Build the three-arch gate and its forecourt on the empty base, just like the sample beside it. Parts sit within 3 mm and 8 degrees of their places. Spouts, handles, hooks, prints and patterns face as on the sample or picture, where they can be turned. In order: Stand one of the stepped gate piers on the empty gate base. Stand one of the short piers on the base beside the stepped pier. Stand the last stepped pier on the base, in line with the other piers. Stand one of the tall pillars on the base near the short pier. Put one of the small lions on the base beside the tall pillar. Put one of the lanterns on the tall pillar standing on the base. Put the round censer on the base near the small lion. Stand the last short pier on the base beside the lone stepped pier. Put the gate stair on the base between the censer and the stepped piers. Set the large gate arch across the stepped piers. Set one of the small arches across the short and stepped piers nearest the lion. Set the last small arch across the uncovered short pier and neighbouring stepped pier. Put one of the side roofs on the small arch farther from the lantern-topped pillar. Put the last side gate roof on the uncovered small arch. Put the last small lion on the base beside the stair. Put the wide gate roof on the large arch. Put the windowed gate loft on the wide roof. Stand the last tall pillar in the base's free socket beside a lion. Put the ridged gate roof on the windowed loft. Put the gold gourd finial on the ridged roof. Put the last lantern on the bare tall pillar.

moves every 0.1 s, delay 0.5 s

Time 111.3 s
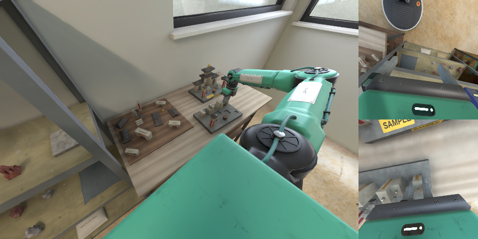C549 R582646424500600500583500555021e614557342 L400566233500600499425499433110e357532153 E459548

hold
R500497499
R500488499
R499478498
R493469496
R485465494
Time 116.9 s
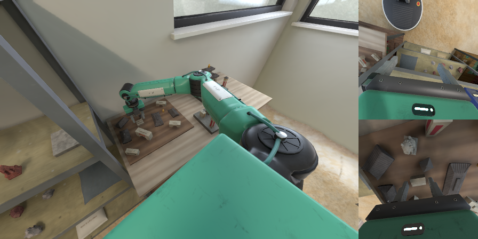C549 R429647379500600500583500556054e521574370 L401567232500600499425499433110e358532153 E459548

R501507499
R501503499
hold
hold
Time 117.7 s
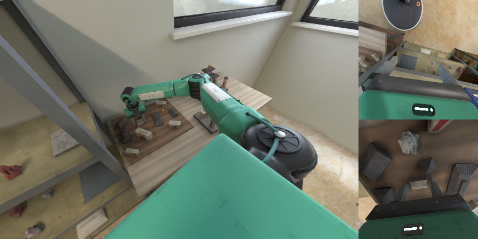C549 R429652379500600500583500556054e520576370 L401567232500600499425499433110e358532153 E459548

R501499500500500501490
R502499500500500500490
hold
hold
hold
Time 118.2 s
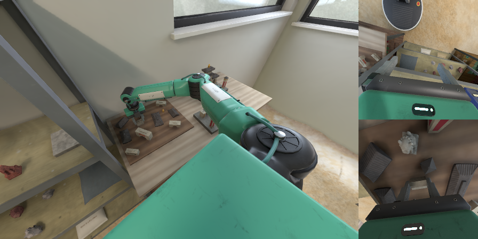C549 R429652379500600500583500556043e521576370 L401567232500600499425500433110e358532153 E459548

hold
R502488499
R506476500
R519468502
R533467504
R543470506
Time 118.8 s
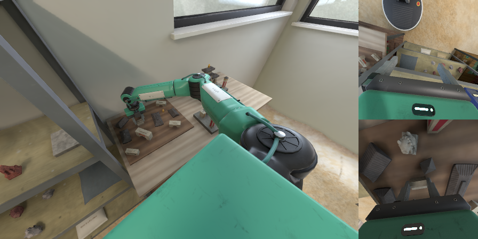C549 R429652379500600500583500556043e521576370 L401567232500600499425500433110e358532153 E459548

R549476507
R552481508
R552484507
R553486507
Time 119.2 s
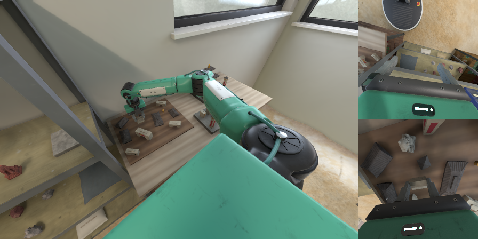C549 R435641380499600500583500556043e530570372 L401567232500600499425500433110e358532153 E459548

R553488508e546489493
R553489508
R554490507
R554492507
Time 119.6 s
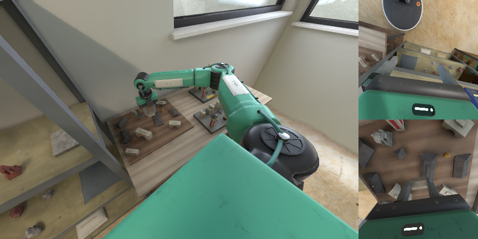C549 R456632383499600500583501556043e552566373 L401567232500600499425500433110e358532153 E459548

R554493507
R553494507
R553494507
R553495507
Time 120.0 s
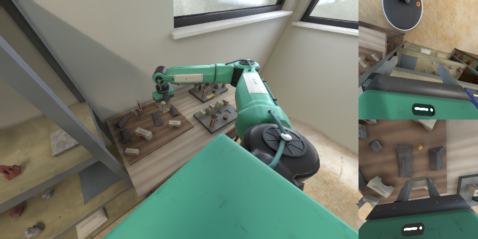C549 R479626387499600500583501556043e574561368 L400566232500600499425500433110e358532153 E459548

R554497508
R554498507
R553499507
R553500507
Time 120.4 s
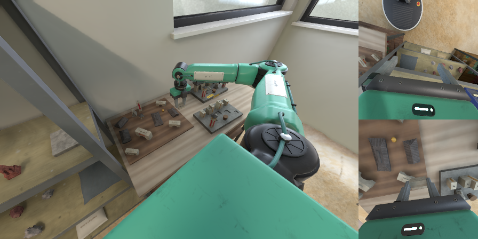C549 R503624391499600500583501556043e594559359 L400566232500600499425499433110e357532153 E459548

R553502507
R552504508500501500500
R551507507
R545511506
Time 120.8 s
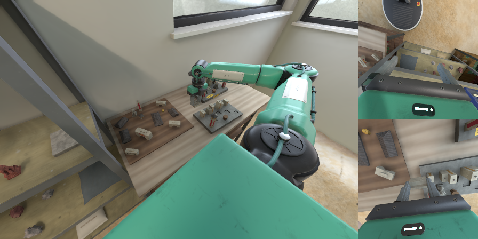C549 R526623395499600500583501556043e609557347 L400566233500600499425499433110e357532153 E459548

R537516505
R522524503e504502496
R509530500
R502529499
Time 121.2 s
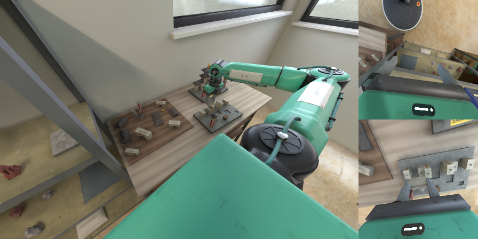C548 R550625399499600500583501555043e620555335 L400566233500600499425499433110e357532153 E459548

R500526499
R500518499
R500510498
R499504498
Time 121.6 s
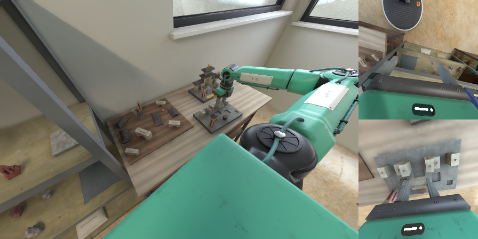C548 R563634402499600500583501555043e622554332 L400566233500600499425499433110e357532154 E459548

hold
hold
R500498499
hold
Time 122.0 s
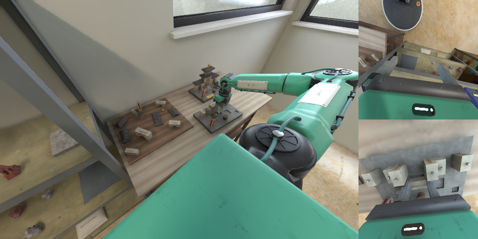C549 R564644401500600500583500555043e620555334 L400566233500600499425499433110e357532153 E459548

hold
hold
R499498498
hold
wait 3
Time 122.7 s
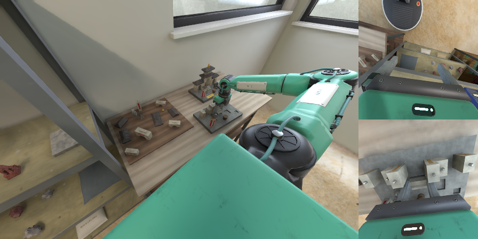C549 R564645401499600500583500555043e620555335 L400566233500600499425499433110e357532153 E459548

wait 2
R500500499
R500502499
R500504499
R500504499
R500504499
R500504498
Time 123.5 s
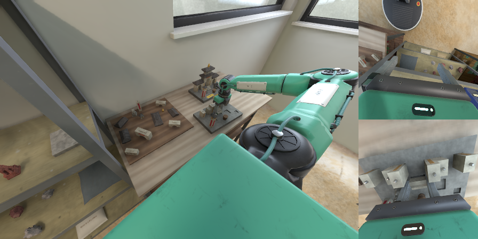C549 R563645401500600500583500555043e620555335 L400566233500600499425499433110e357532153 E459548

R500504498
R500503499
R500502499
R500501499
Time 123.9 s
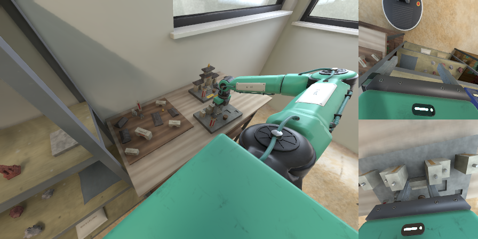C549 R563648401499600500583500555043e619555336 L400566233500600499425499433110e357532153 E459548

hold
hold
hold
R500499499500500500500
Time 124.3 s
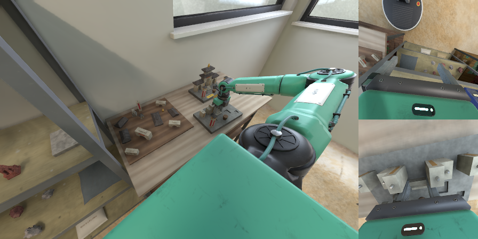C548 R563649401500600500583500555043e619555336 L400566233500600499425499433110e357532154 E459548

hold
hold
hold
R500499499500500500510
R500499499500500500506
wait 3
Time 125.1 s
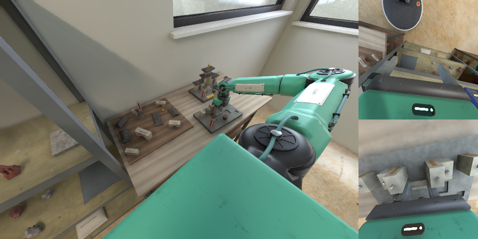C548 R563649401500600500583500555043e619555336 L400566233500600499425499433110e357532154 E459548

hold
R501489499
R499477498
R493465492500499500500
R484459486500498500500
R474462479500496500500
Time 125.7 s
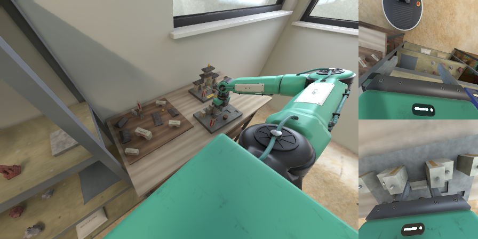C548 R563649401500600500583500555049e619555336 L400566233500600499425499433110e357532153 E459548

R466470474500494500495
R461477472500493500500
R458482472500493500500
R456486472500493500500
